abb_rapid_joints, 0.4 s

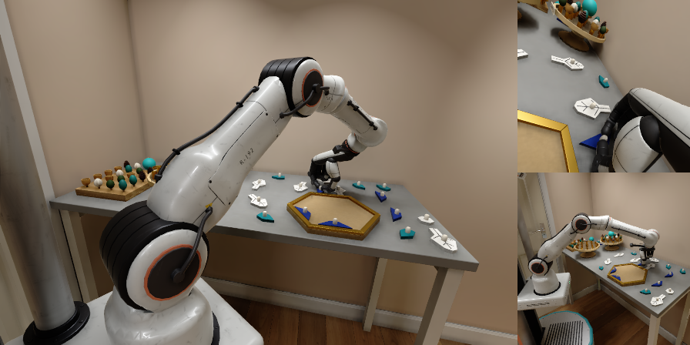R joints 2 44 67 22 78 -117, 748 127 8, 1 5 -100, 25 97 5, 0, tips 24 50 155, 26 81 157, 9 62 101, -14 58 89, -30 56 81. Torso joints 360. Base. Camera -46 -300 361, 68 66 -32, 70 -71 3
MoveAbsJ [1.9,44.4,66.9,21.6,78.0,-116.6], vmax, fine, tool0;
g_MoveTo 0.0;
Set_thumb [24.1,49.9,154.6];
Set_index [25.8,80.9,157.0];
Set_middle [8.7,61.5,100.6];
Set_ring [-13.7,58.1,89.2];
Set_little [-30.3,56.0,81.1];
Set_torso [359.6];
Set_base [0.0,0.0,0.0];

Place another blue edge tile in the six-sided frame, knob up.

MoveAbsJ [1.9,41.3,67.8,20.6,78.9,-114.1], vmax, fine, tool0;
g_MoveTo 0.2;
Set_thumb [24.1,51.4,154.4];
Set_index [25.8,79.5,156.7];
Set_middle [8.6,61.5,100.4];
Set_ring [-13.7,58.3,89.0];
Set_little [-29.6,56.1,81.4];
Set_base [-0.2,0.0,0.0];
